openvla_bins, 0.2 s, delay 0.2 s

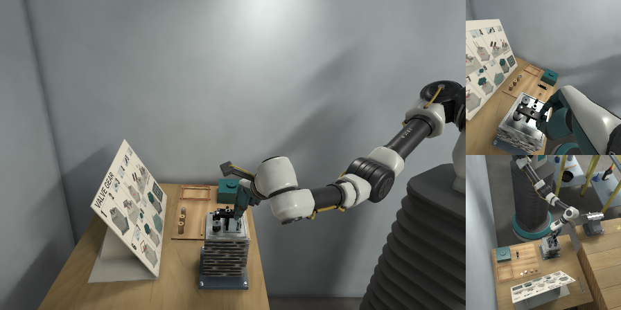R 11 155 775, -33 84 43, -2 -46 89, 2, tips 15 35 124, 16 59 125, 7 45 63, -10 43 56, -22 42 50. Base. Camera 698, 8 -90 -43

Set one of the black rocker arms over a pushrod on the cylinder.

128 128 128 128 128 128 0 128 128 128 128 128 128 128 128 128 128 128 128 128 128 128 128 128 128
